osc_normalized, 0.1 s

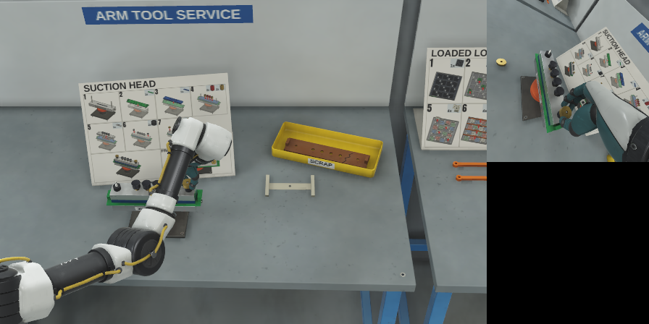R 566 -434 153, -1 0 -100, 65 76 0, 18, tips 15 30 124, 25 62 125, 5 63 125, -10 40 61, -21 40 55. Base. Camera -596 -686 1379, 71 6 -70, 4 -100 -5

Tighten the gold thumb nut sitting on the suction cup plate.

[-0.003, 0.000, -0.005, -0.005, 0.005, -0.267, 0.94, 0.000, 0.000, 0.000, 0.000, 0.000, 0.000, 0.000, 0.000, 0.000, 0.000, 0.000, 0.000, 0.000, 0.004, -0.008, 0.000, 0.000, 0.000]
